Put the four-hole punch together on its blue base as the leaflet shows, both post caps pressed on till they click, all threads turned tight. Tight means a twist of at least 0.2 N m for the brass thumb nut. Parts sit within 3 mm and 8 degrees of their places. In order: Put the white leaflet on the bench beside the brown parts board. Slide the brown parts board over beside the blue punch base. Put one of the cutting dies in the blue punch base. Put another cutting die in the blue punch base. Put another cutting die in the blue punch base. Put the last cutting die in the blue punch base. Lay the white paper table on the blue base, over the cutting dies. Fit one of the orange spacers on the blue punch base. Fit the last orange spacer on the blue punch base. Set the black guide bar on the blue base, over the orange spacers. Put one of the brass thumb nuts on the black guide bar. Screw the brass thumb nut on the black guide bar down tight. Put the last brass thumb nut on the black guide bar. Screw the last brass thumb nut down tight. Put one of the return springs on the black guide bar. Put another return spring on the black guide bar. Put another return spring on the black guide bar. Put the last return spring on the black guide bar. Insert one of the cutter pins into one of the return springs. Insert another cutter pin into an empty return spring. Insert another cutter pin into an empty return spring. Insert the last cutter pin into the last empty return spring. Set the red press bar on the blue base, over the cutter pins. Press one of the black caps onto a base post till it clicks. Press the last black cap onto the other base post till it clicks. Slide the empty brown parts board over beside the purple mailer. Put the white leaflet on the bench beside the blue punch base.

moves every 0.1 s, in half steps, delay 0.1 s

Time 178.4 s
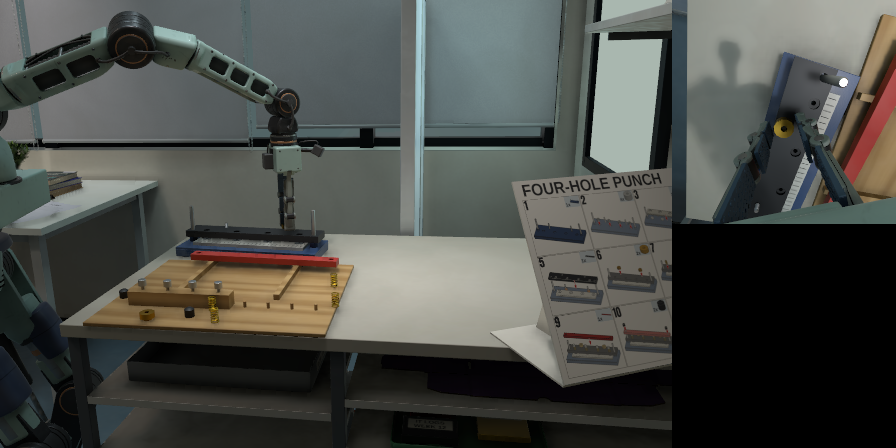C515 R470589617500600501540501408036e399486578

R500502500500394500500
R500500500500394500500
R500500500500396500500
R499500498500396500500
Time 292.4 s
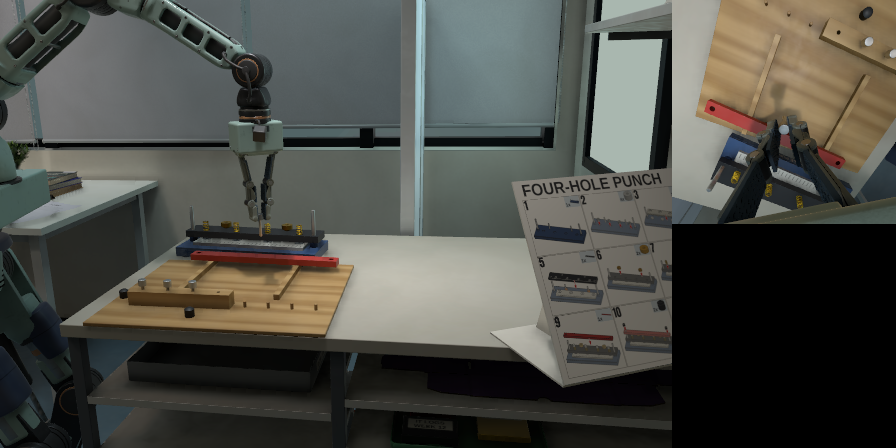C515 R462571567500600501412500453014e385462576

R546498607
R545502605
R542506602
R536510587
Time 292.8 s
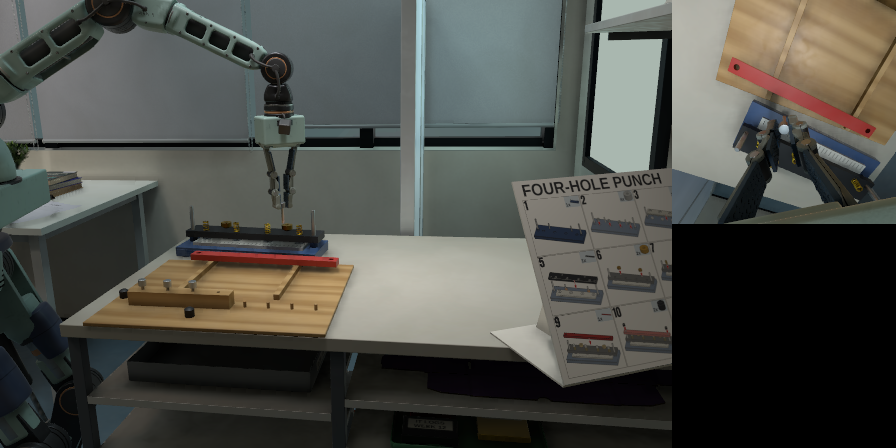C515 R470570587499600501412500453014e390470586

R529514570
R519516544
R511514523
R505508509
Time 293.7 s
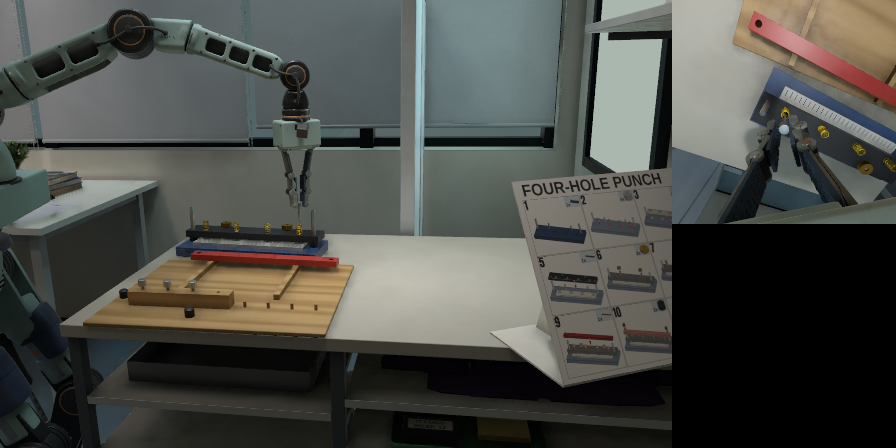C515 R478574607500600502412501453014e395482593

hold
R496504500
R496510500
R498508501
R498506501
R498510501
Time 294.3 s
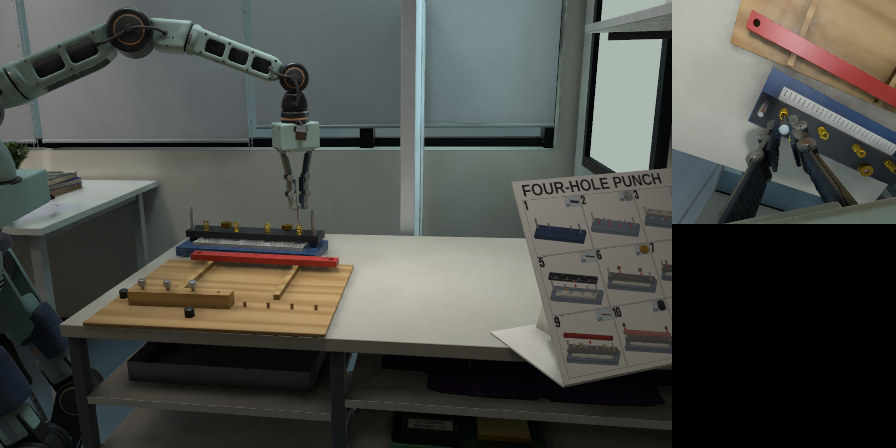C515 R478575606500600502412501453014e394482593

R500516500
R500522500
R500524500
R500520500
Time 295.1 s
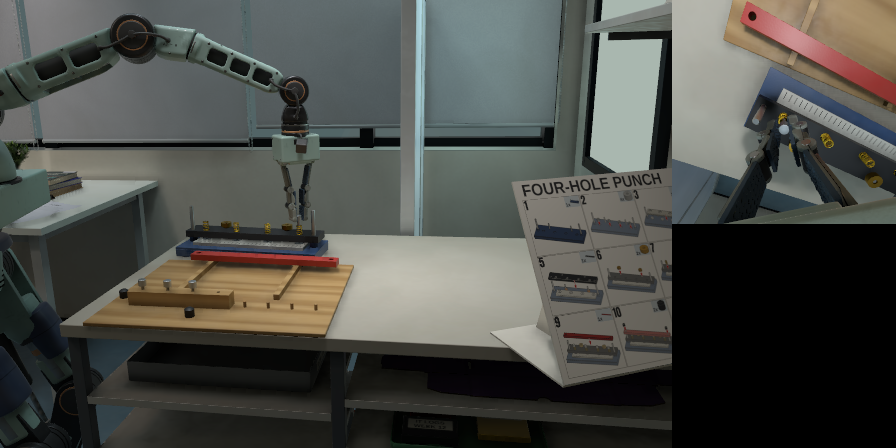C515 R478583607500600502412501453014e396485593

R500502500
hold
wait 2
R500504500
R500508500
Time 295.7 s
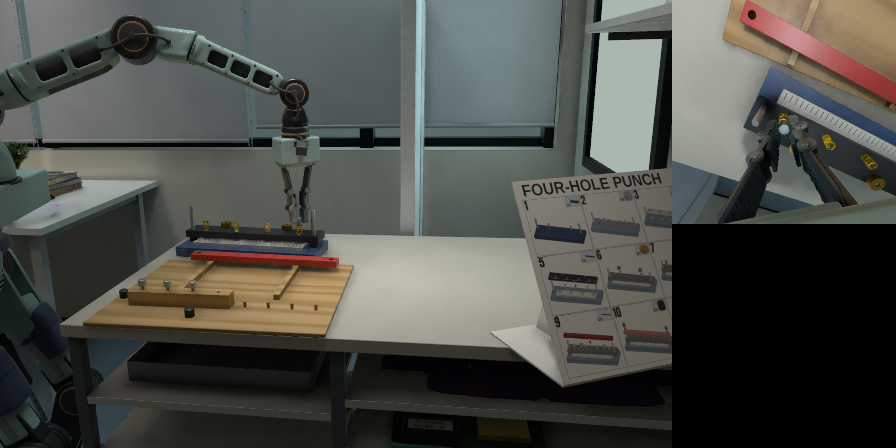C515 R478584607500600502412501453014e396485593

R500508500
R500504500
hold
R500500500500500500514
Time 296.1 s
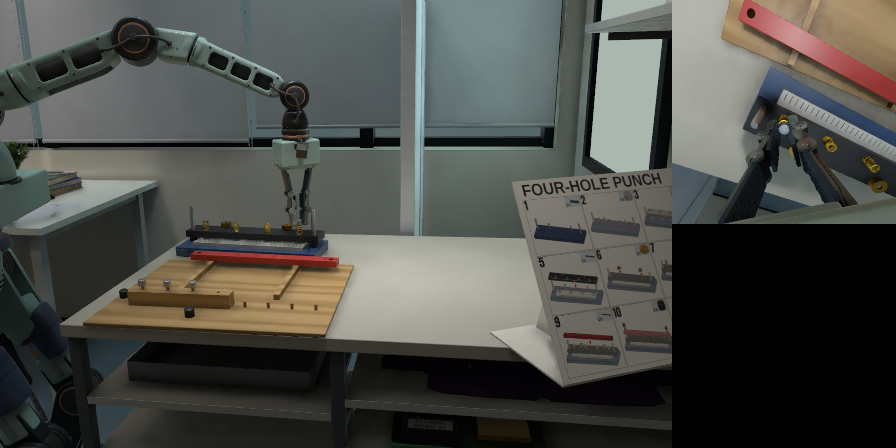C515 R478585607500600502412501453014e396486593

hold
hold
hold
hold
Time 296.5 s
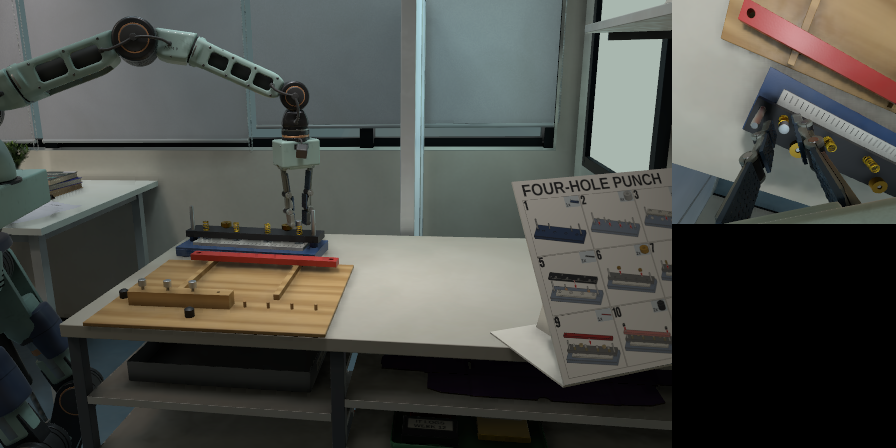C515 R478585607500600502412501453028e396486593

hold
R500488500
R499474496
R487468477503500501500
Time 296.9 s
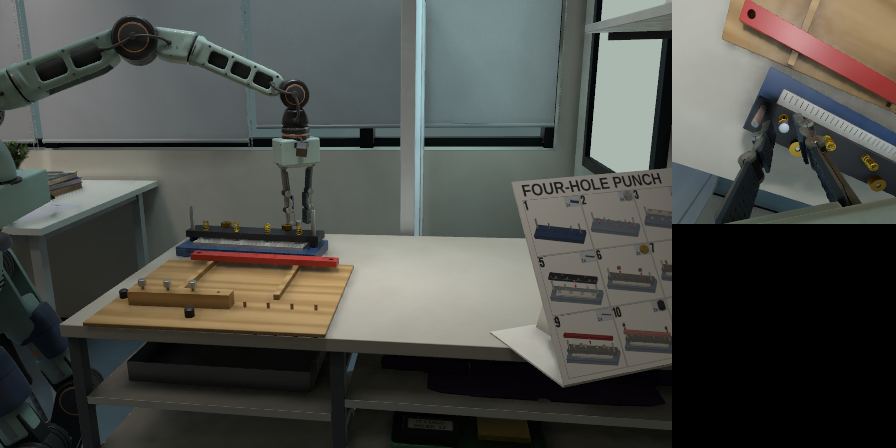C515 R478584607500600502412501453028e396485593

R473470453503498503500
R459476424505496502500
R450484406508496503500
R444490395508496505500
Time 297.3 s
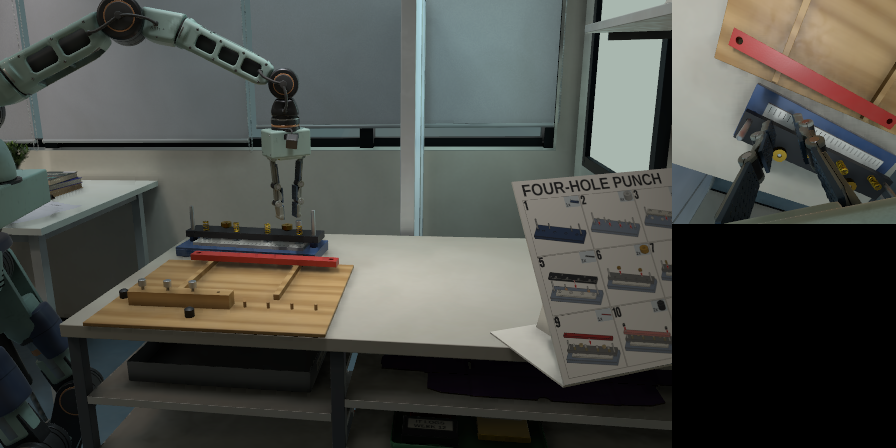C515 R473578597499600504412501452028e392475588

R442494396508496505500
R443500398507494506500
R442502396507494508500
R444504395507496508500
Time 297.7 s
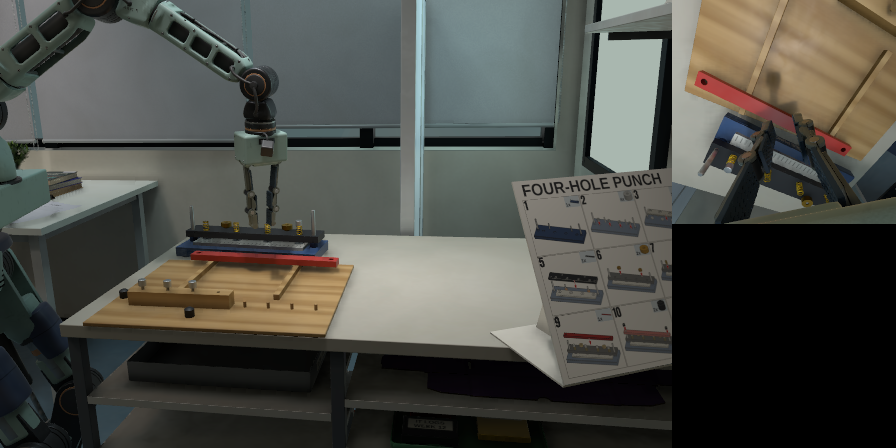C515 R459577572495599511414502448028e387465574

R445506397507496506500
R443508398508496505500
R443512398508494505500
R443516398507494506500
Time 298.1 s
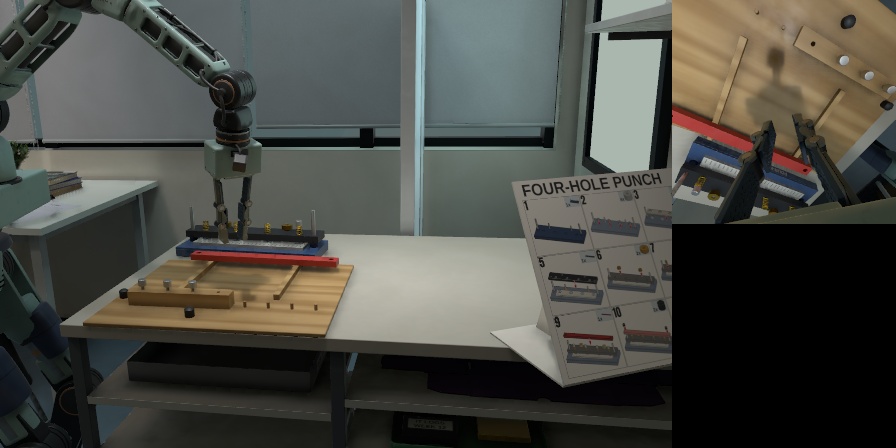C515 R447578549491598517416502446028e384462560

R446516405507496506500
R452518420505496507500
R459520434504496505500
R474520461503498503500
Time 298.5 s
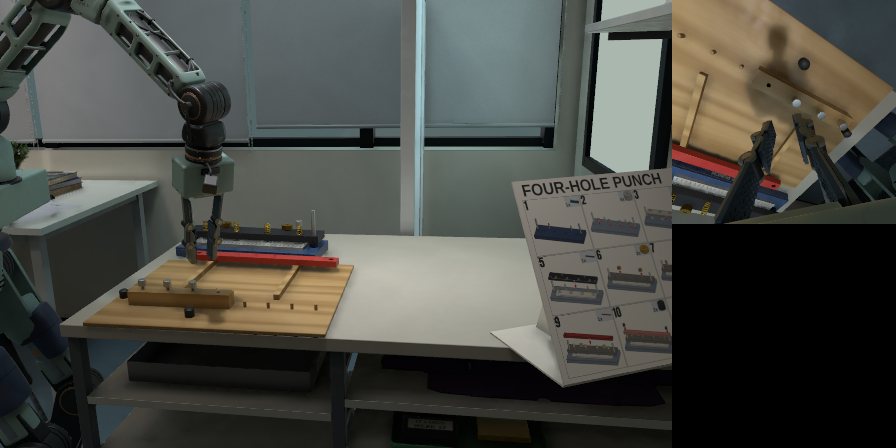C515 R437581531487597521418501443028e382463548

R486516480
R493510492
hold
R500500500
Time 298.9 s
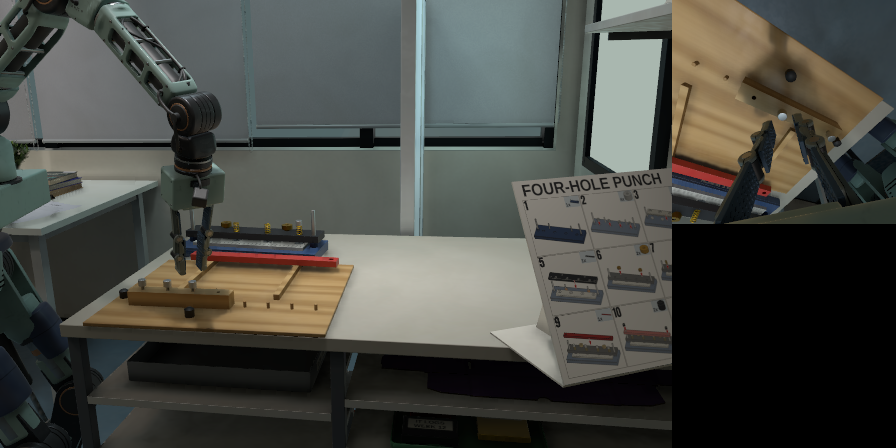C515 R433585525486596522418501442028e382465544

hold
hold
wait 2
R501508502501500502500
R501514502
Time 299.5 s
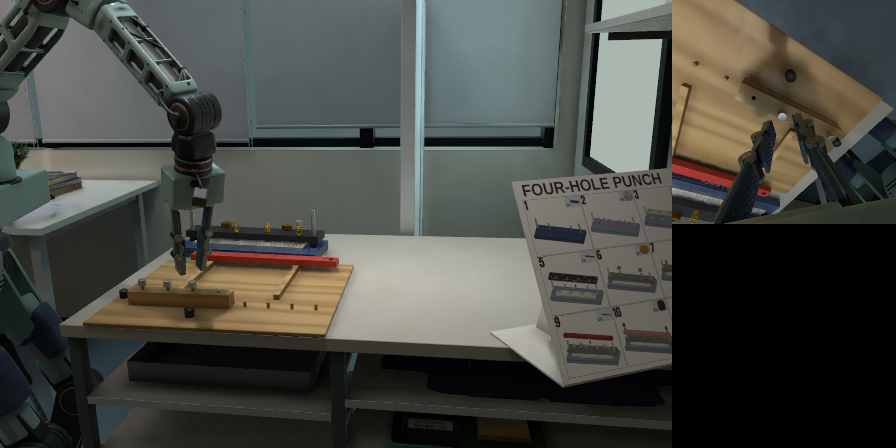C515 R434585525486597522418501442028e382465544

R500524504501498502500
R498528507
R497526508
R498520505
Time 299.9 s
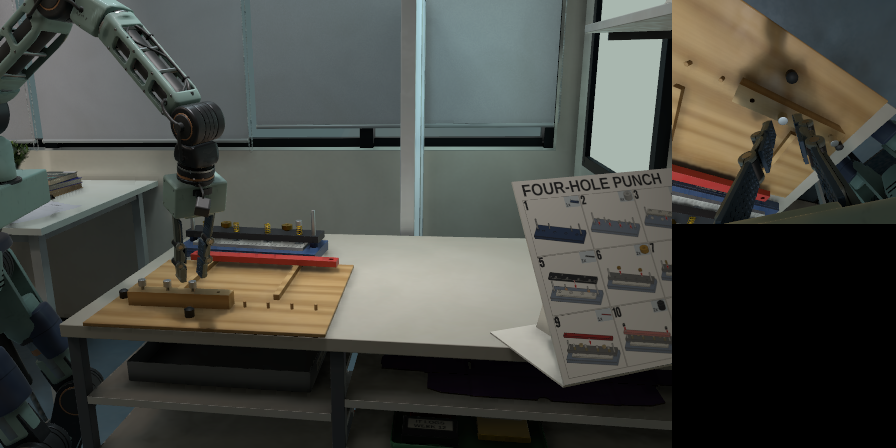C515 R433590526484596522419500442028e384468543

R499514503
R498510501
hold
hold
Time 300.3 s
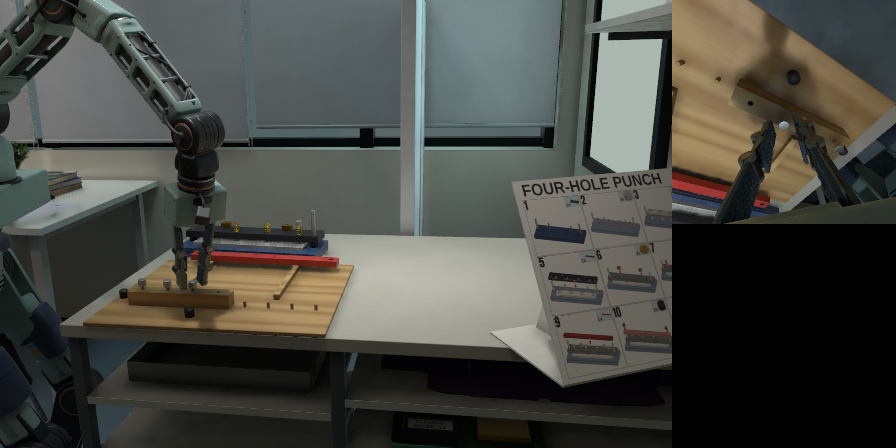C515 R433593527484596522419500442028e385470543

R500500500500500500472
hold
hold
hold
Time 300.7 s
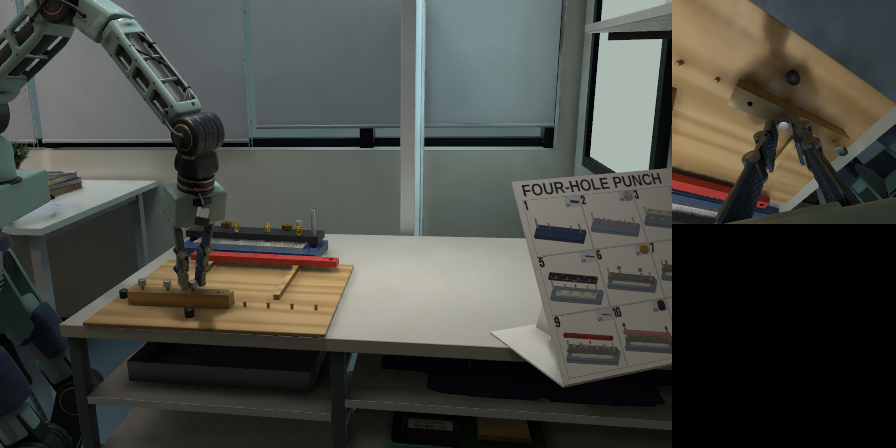C515 R433593527484596522419500442016e385470543

hold
hold
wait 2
R500484500
R500466500
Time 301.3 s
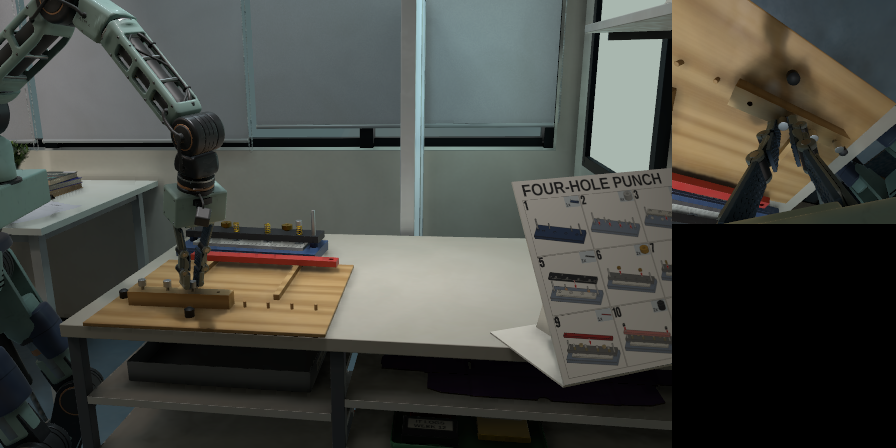C515 R433593527484596522419500442014e385470543

R500444500
R501434502
R507440517
R512454536
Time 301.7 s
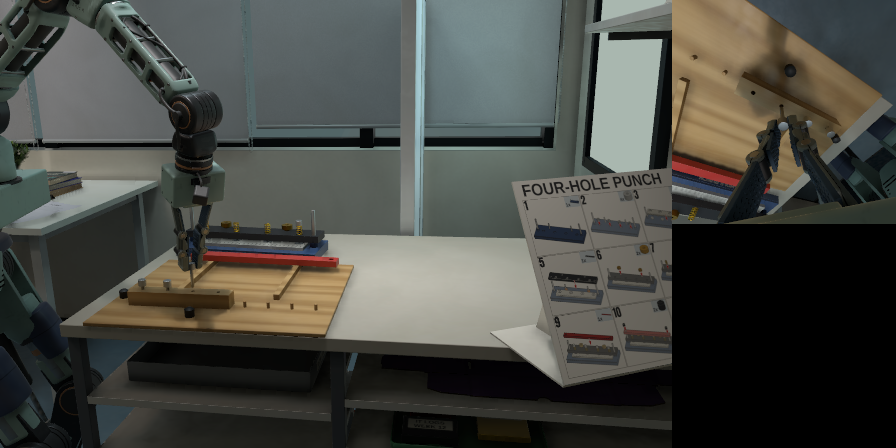C515 R433582527485596522419501442014e381464545

R522464567500500500500
R529470592e496480538
R533478605
R534482609
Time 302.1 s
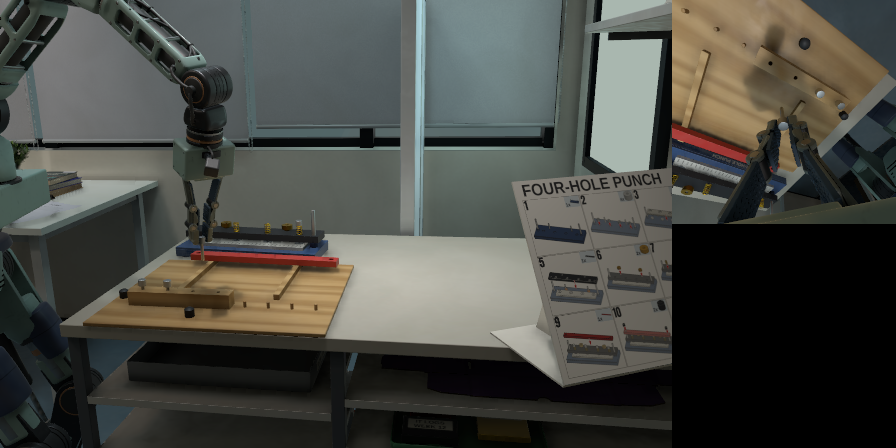C515 R437574540485596522419501441014e379459552

R537488610
R537490610
R535492611
R535494613
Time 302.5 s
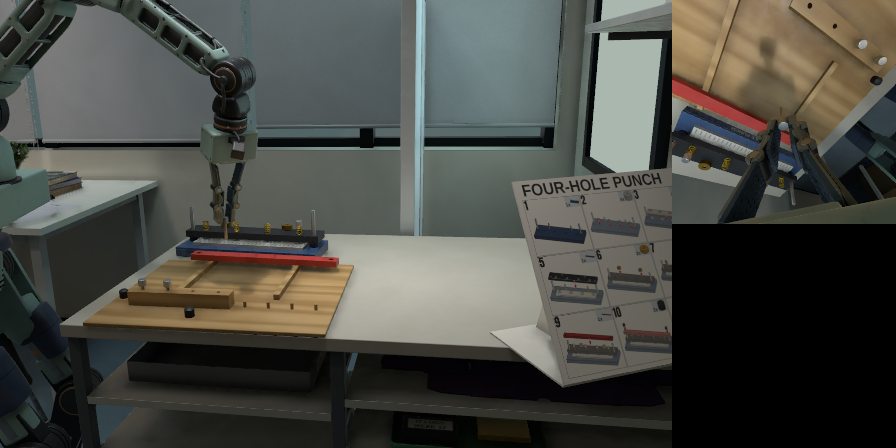C515 R444571564484596522419500441014e381458562

R537498610
R536500608
R534502609
R533504605
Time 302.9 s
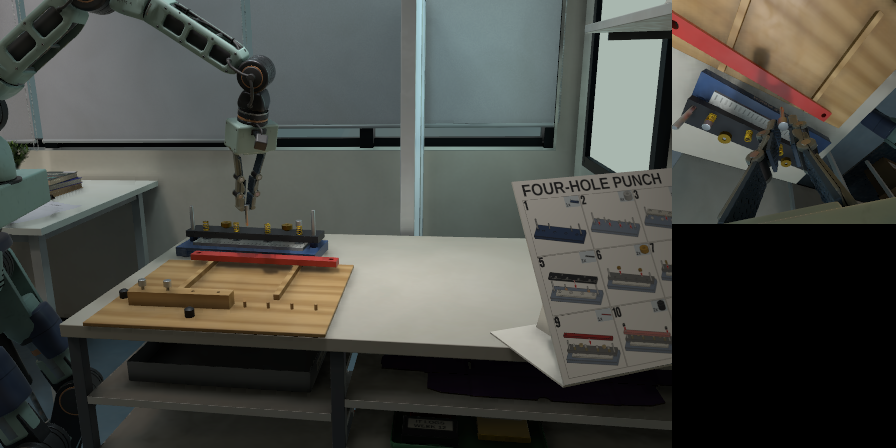C515 R451570588484596522419500441014e385462573

R529510590
R524514572
R516516547
R508514525
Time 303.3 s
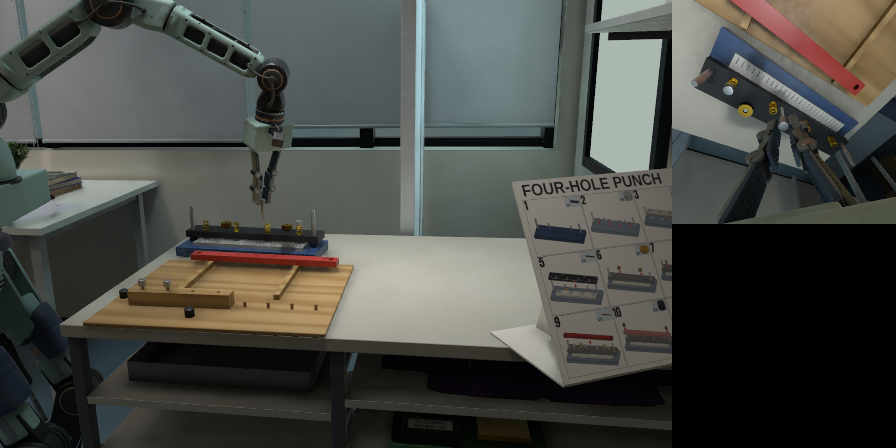C515 R457572608484596522419500441014e389469582

R503508507
hold
hold
hold
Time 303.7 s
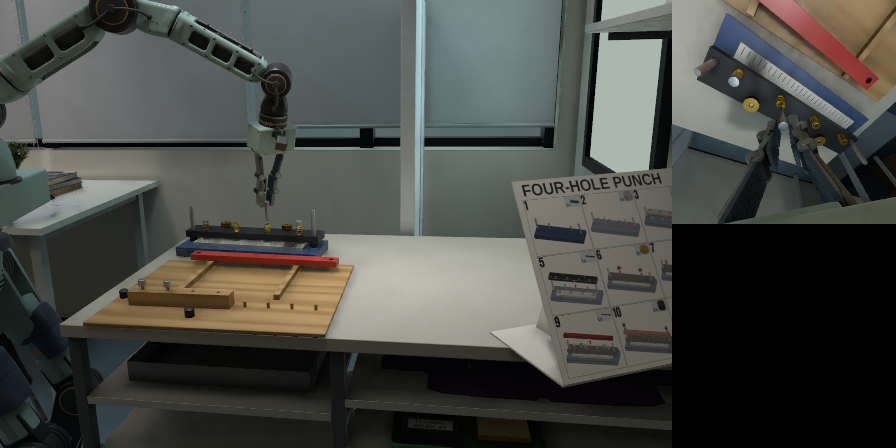C515 R458574612484596523419500442014e390471584

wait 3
R500504500
R500508500
R500508500
R502506499
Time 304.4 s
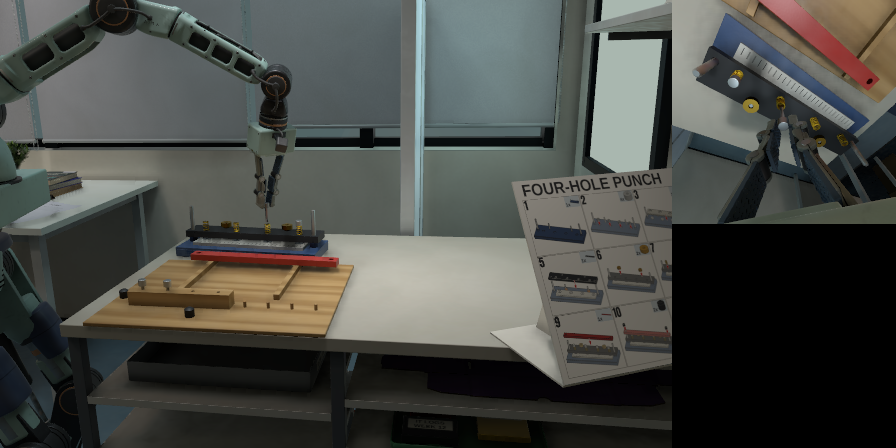C515 R458575612484596523419500442014e391471584

R500510500
R500516500
R500522500
R500524500
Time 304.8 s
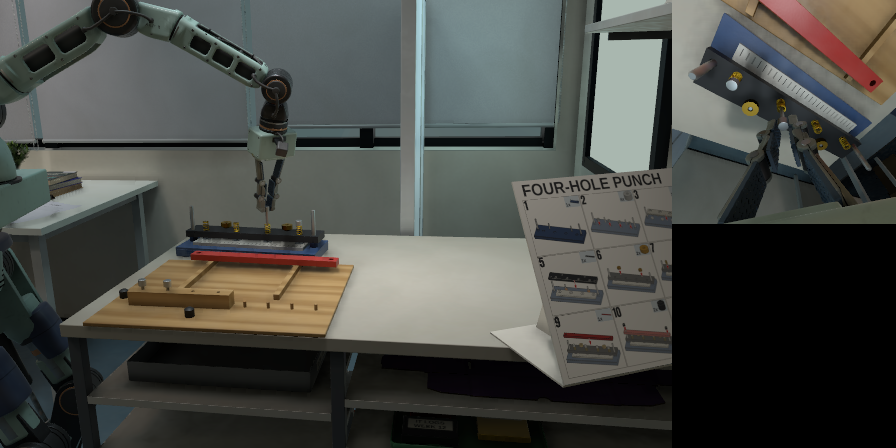C515 R459577612484596523419500442014e391472584

R500520500
R500516500
R500514500
R500512500
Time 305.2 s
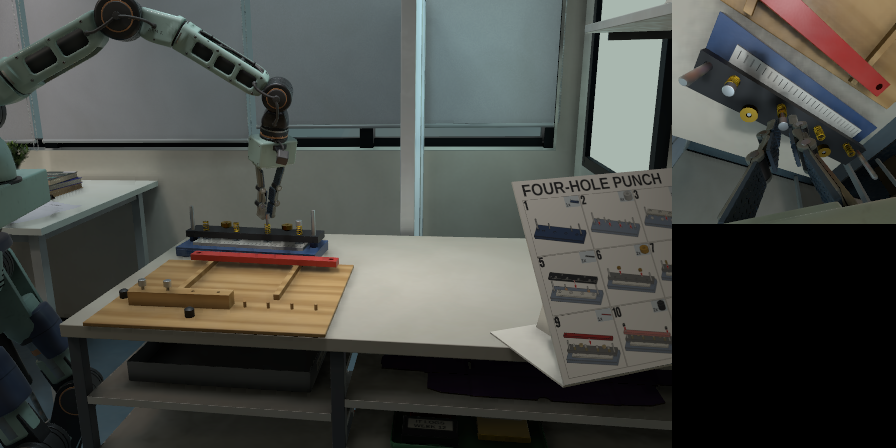C515 R459582612484596523419500442014e393474584

R500506500
hold
hold
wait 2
R500504500
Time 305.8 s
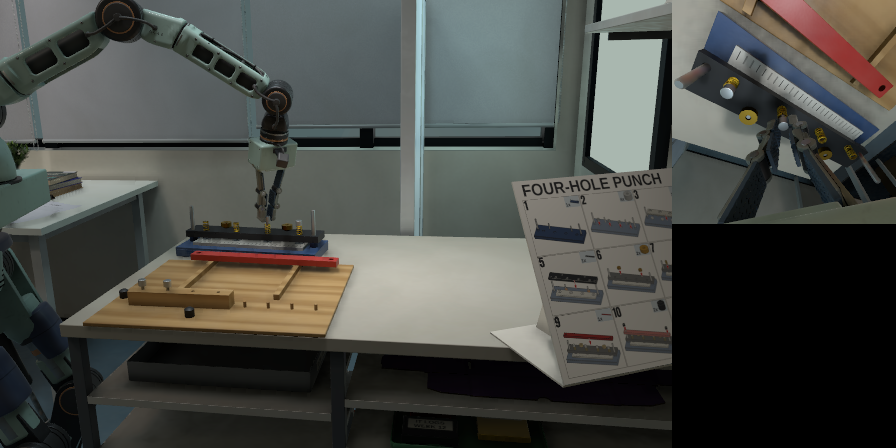C515 R459583612484596523419500442014e393475584

R500508500
R500508500
R500504500
R500502500
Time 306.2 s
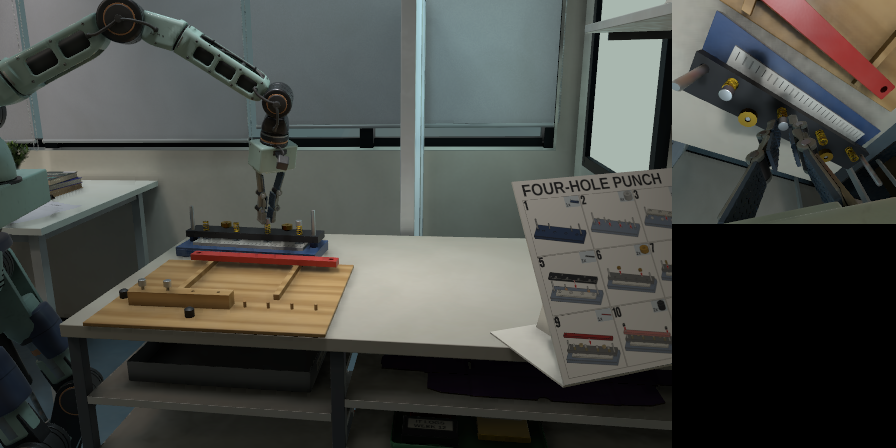C515 R459584612484596523419500442014e393476584

R500502500500500500514
hold
hold
hold
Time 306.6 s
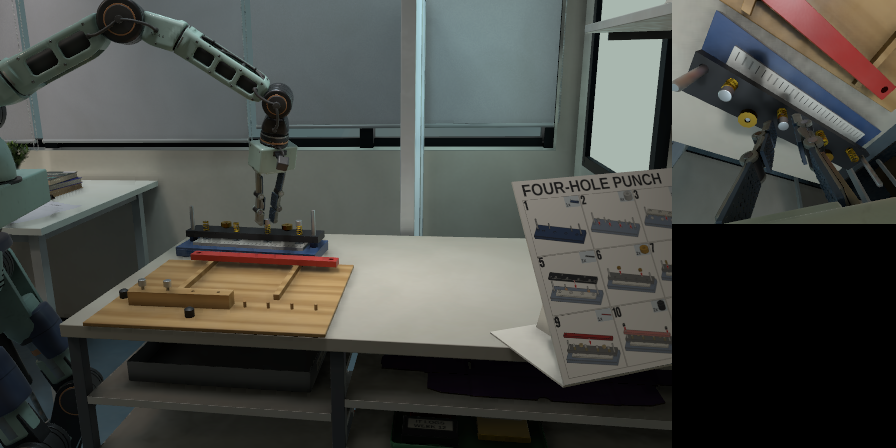C515 R459584612484596523419500442028e393476584

hold
hold
R502486495
R502474489
R494468468
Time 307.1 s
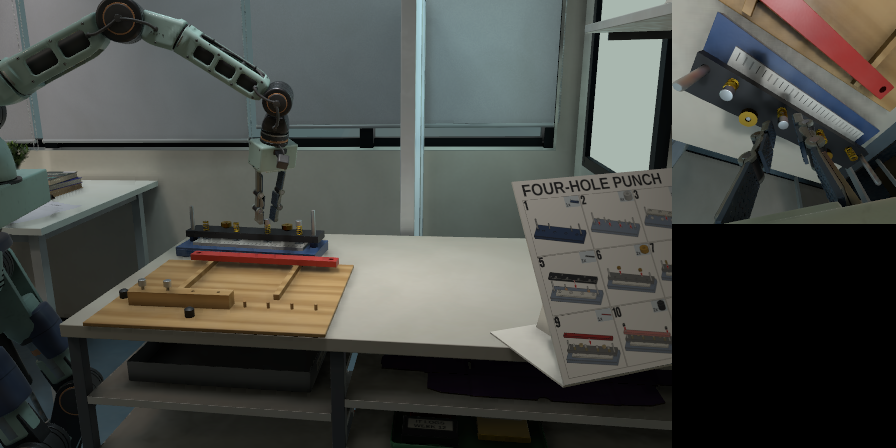C515 R459583611484596523419501442028e393475584

R481472445
R469478420
R460486402
R454492393
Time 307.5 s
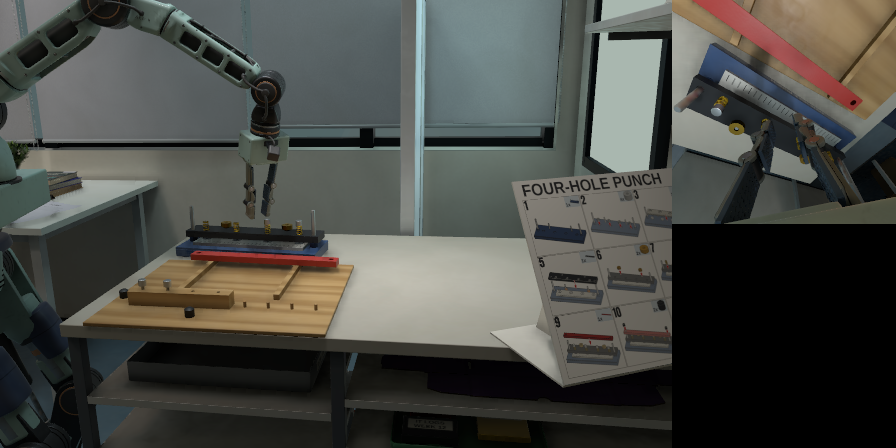C515 R454577598485596523419501442028e389468578

R452496392498500501500
R450500395
R451502397
R450504395
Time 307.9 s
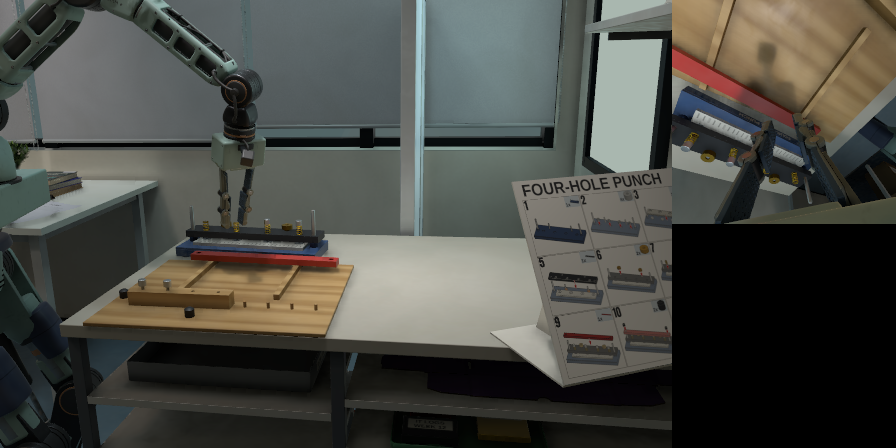C515 R444577574485596522419501442028e383460568

R450506395
R450508395500500500500
R451510397
R449514397
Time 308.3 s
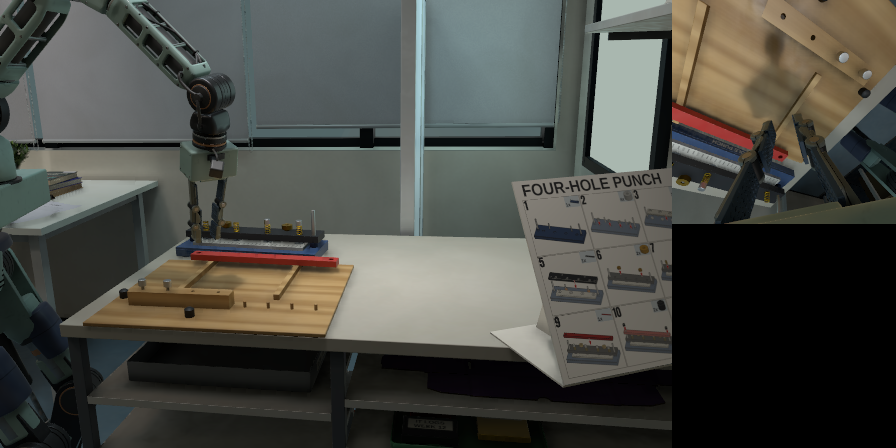C515 R434578551486596522419501442028e379457557

R451518403
R457520416
R464520435
R476518460
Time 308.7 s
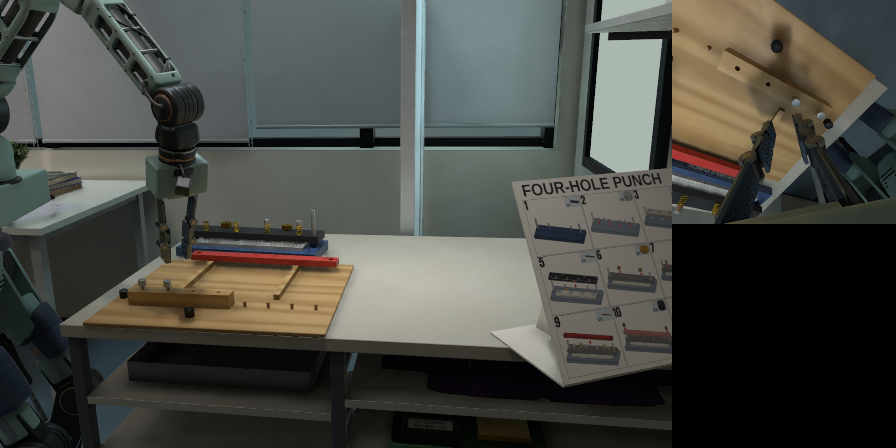C515 R424582531486596522419501442028e376457548

R488516479
R495510493
hold
R500500500
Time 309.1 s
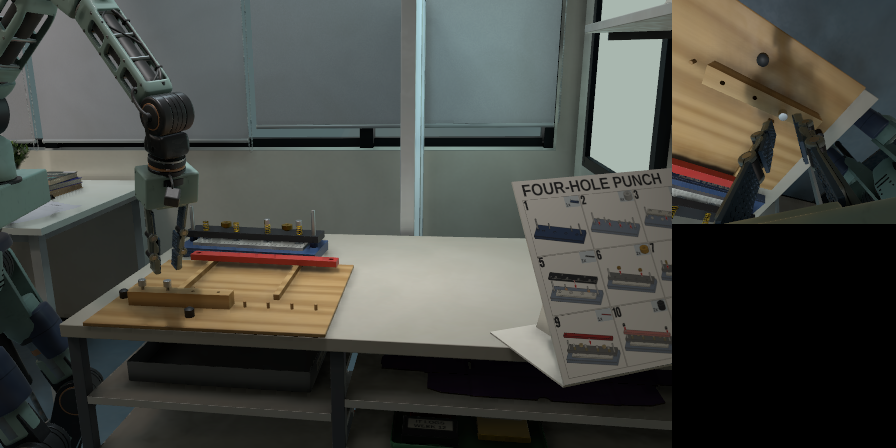C515 R422585527486596522419501442028e376458544

hold
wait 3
R498506501
R499514503
R498524505
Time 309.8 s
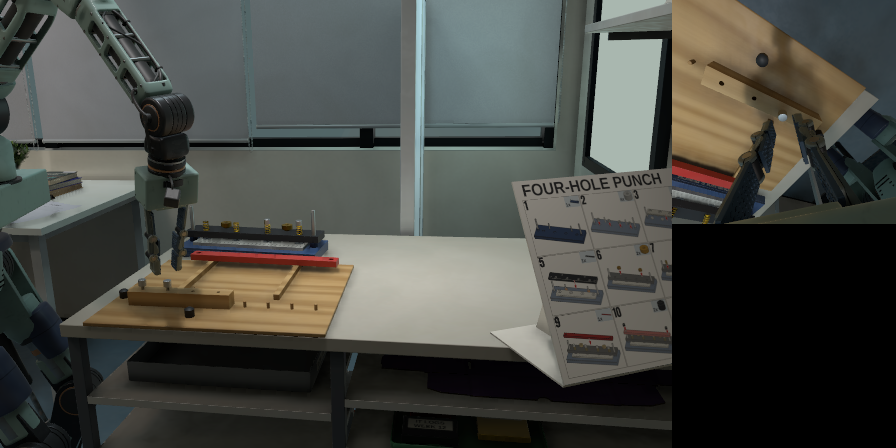C515 R421586527485597522419501442028e376459544

R496528506
R496526506
R498522505
R499514503
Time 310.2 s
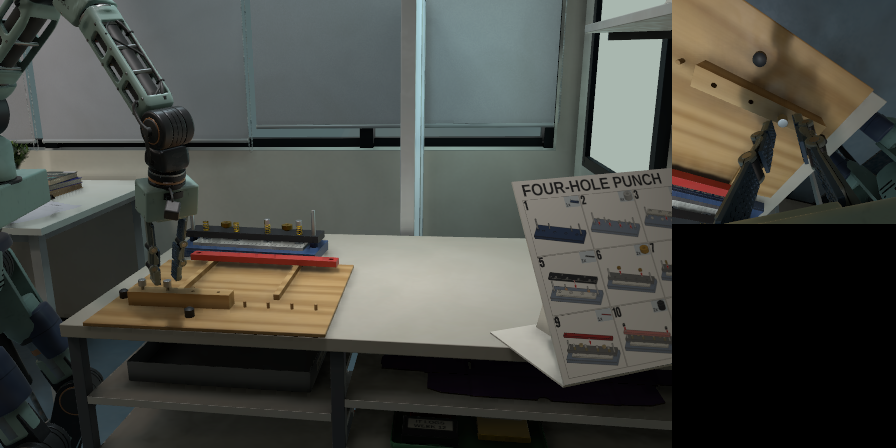C515 R421591528485596522419501442028e378461544

R499508503
hold
hold
R500500500500500500472
hold
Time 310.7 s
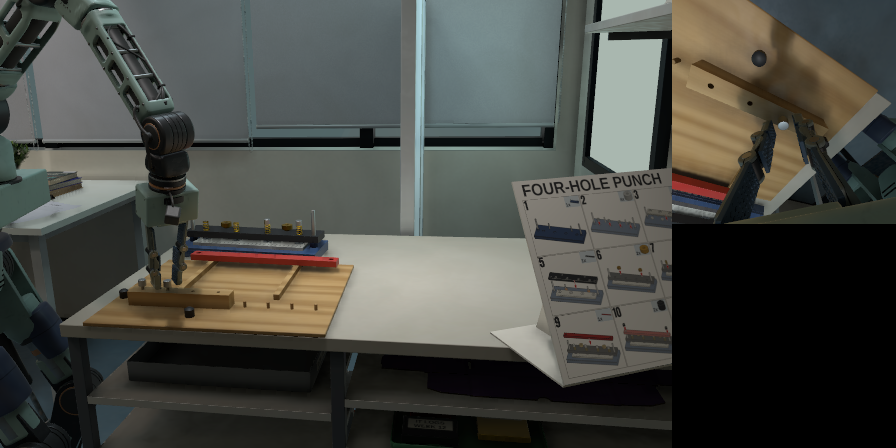C515 R421593529485596522419501442028e379462544

hold
hold
hold
hold
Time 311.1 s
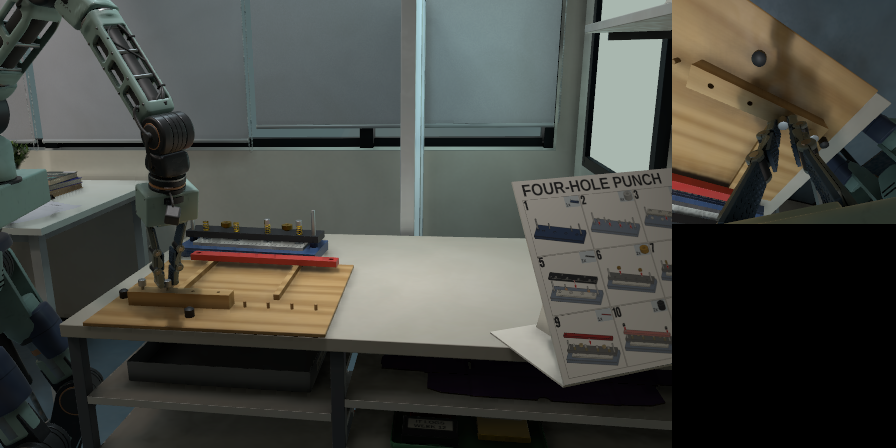C515 R421593529485596522419501442014e379462544

hold
hold
R500484500
R500466500
R500444500
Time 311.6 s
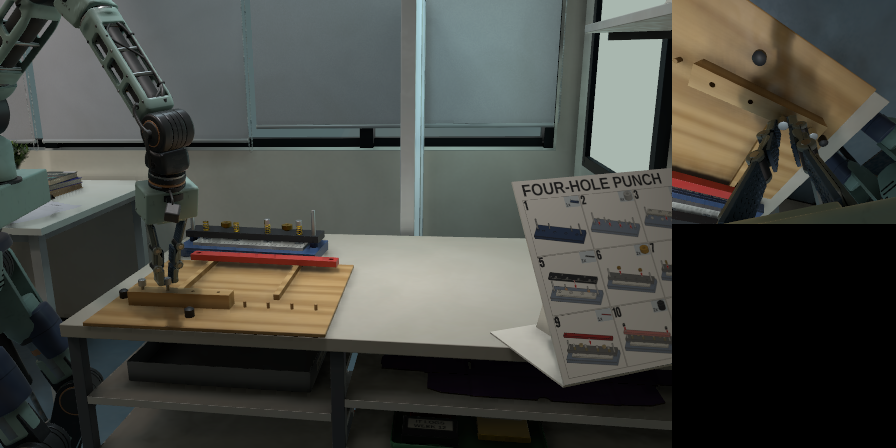C515 R421592529485596522419501442014e378461544

R501434502
R505440517
R508454538
R516466569
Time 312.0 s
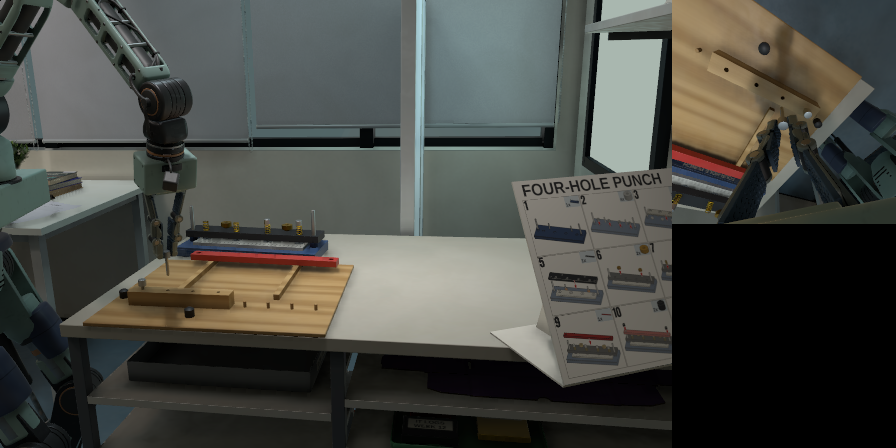C515 R421578531486597522419501442014e373454547

R523472596
R526478610
R527482614
R527488612
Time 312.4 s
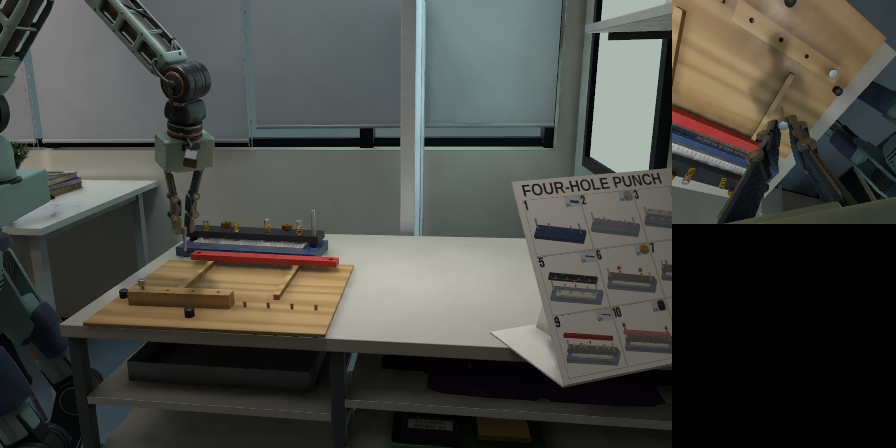C515 R425572552485597521419500442014e371450557

R527490612
R527492614
R526494616
R525496615
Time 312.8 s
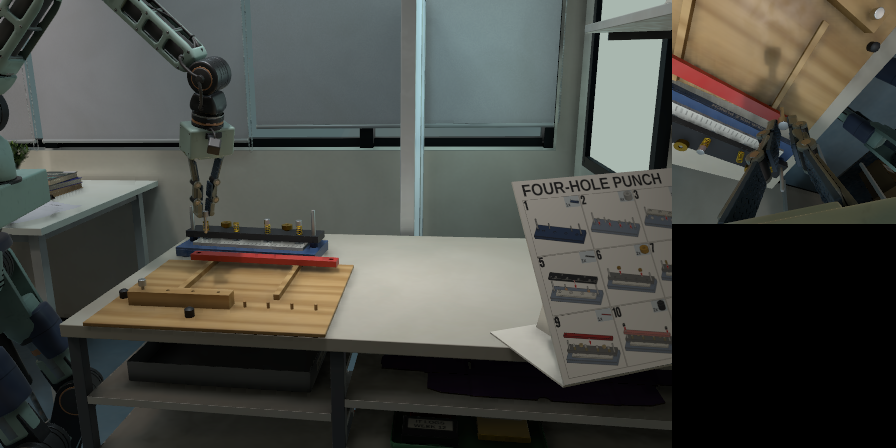C515 R430570574485596521419500442014e372449567

R527500612
R527502614
R525506608e519520538
R522510595e519522531
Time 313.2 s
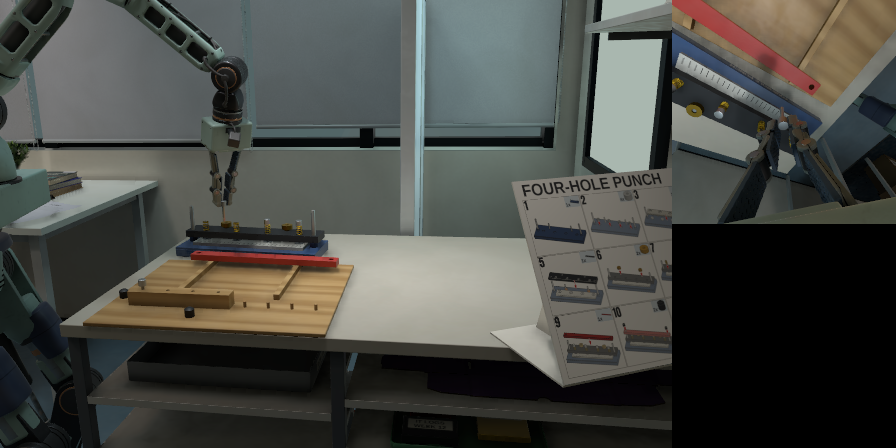C515 R436570602484596522419500442014e375452577

R518514573
R510514548
R506514528
R504508509
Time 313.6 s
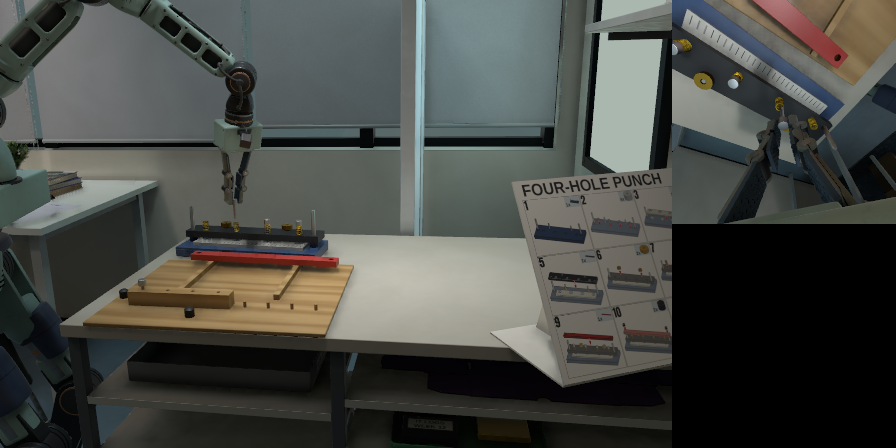C515 R439573616485596522419500442014e379456584

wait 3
R500500500
hold
hold
R498504501
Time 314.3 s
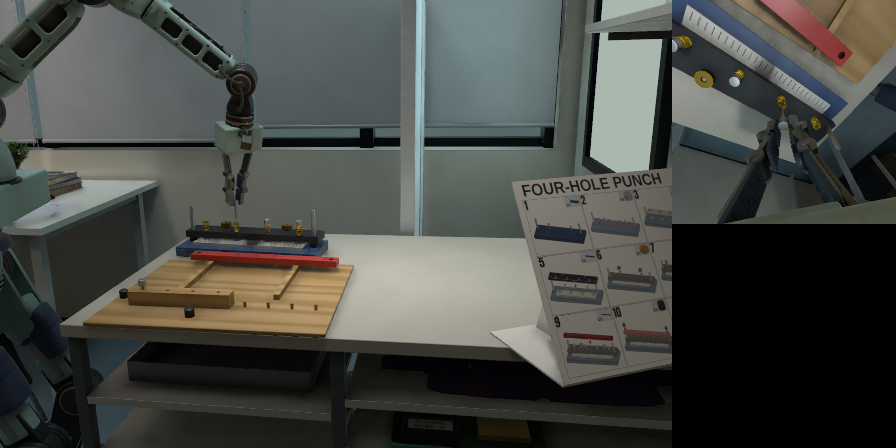C515 R439574617485596522419501442014e380457584

R498508501
R498508501
R500506500
R500510500
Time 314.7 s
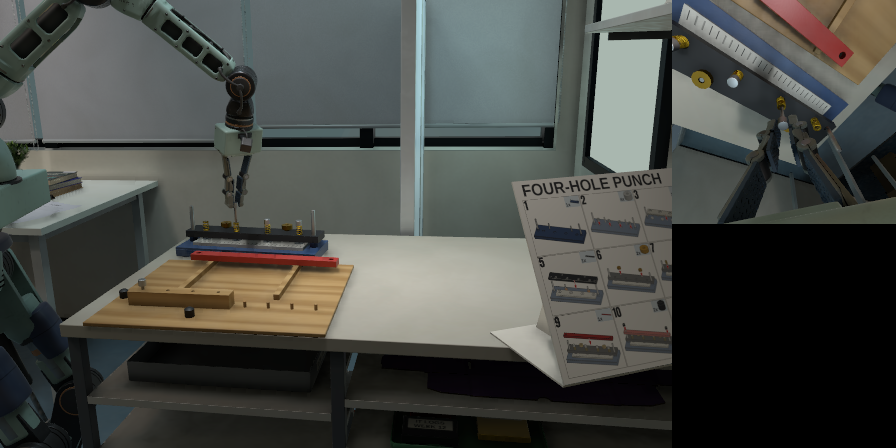C515 R439575617485596522419501442014e380458584

R500516500
R500522500
R500524500
R500520500
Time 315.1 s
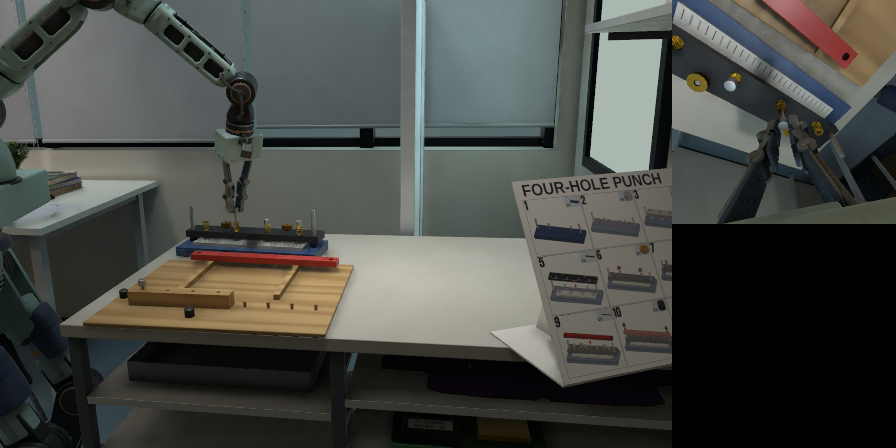C515 R439578617485596522419501442014e381459584

R500516500
R500514500
R500512500
hold
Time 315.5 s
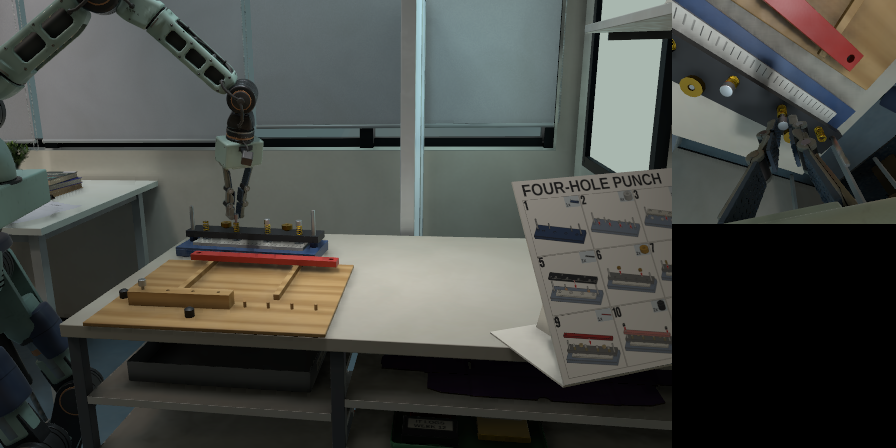C515 R439582617485596522419501442014e383461585

hold
hold
R500500500
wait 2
R500504500
R500508500
